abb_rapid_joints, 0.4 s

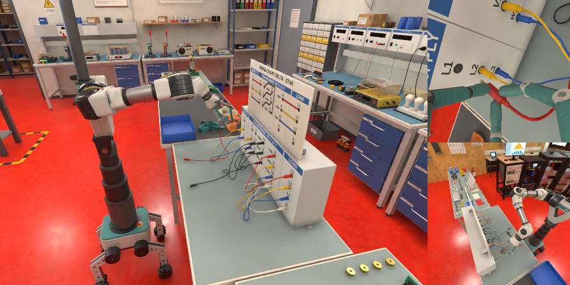R joints 105 21 -116 104 57 -67 -72, 716 0 1032, 61 -3 -79, -77 20 -60, 14, tips 0 -20 200, 10 1 196, -11 2 196. Torso joints 394. Base. Camera 258 -1279 1619, 24 85 -48, 96 -28 -1
MoveAbsJ [104.8,20.8,-115.7,104.3,56.9,-67.4,-72.2], vmax, fine, tool0;
g_MoveTo 14.5;
Set_thumb [0.0,-20.3,199.9];
Set_index [9.9,1.1,196.1];
Set_middle [-10.6,1.7,196.4];
Set_torso [394.0];
Set_base [0.0,0.0,0.0];

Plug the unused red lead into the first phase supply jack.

MoveAbsJ [103.8,17.9,-117.4,95.7,56.6,-62.9,-83.8], vmax, fine, tool0;
g_MoveTo 0.0;
Set_thumb [0.0,-20.3,199.8];
Set_index [-8.1,-0.5,189.8];
Set_middle [7.9,-0.8,189.8];
